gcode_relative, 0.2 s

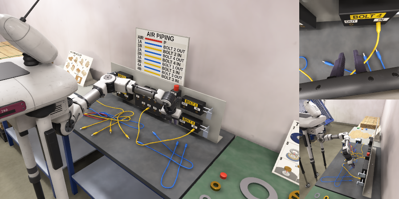R 810 -254 983, 45 8 -89, 19 -98 0, 23. Base. Camera -150 -853 1705, 69 57 -46, 65 -76 4

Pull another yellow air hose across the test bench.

G91 G1 X-13.1 Y49.4 Z5.3 A-0.1 B1.6 C6.1 S22.6
